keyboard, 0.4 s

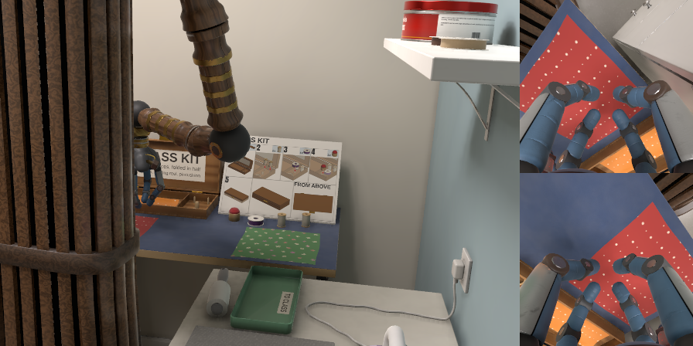R -357 570 1765, 2 100 2, -99 2 15, 34, tips 0 -27 179, 27 0 179, 0 26 179, -26 0 179. L -545 570 1795, -2 100 3, -99 -2 15, 34, tips 0 27 179, 27 0 179, 0 -27 179, -27 0 179. Base. Camera 673, 1 25 97, 100 -4 0

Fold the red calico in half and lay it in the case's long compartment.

R> a7 f2 s22 k1 j1 L> a3 f3 s22 k1 l1 x1
